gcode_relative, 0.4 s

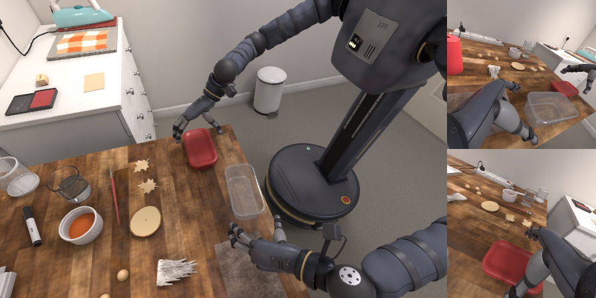R 658 22 71, 4 29 -95, 100 0 5, 96, tips 15 -23 117, 21 118 117, 4 118 118, -13 118 114, -28 115 94. L 587 340 60, -7 -83 -56, -100 9 0, 96, tips 15 12 123, 23 -106 124, 6 -106 125, -10 -40 66, -22 -39 60. Camera 717 498 587, -18 -61 -77, -96 29 0

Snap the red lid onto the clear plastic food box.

T1 G91 G1 X0.2 Y-2.6 Z-38.6 A0.0 B-0.4 C0.0 S96.0
T1 M100 (thumb) -0.4 5.3 3.2
T1 M100 (index) 0.0 -6.8 3.9
T1 M100 (middle) 0.0 -6.0 3.5
T1 M100 (ring) 0.0 -6.3 3.4
T1 M100 (little) -0.3 -6.5 5.2
T2 G91 G1 X-3.4 Y-42.8 Z-28.4 A0.0 B0.0 C0.5 S91.6
T2 M100 (thumb) 0.0 -3.7 0.9
T2 M100 (index) 0.8 9.0 1.5
T2 M100 (middle) 0.5 5.0 0.0
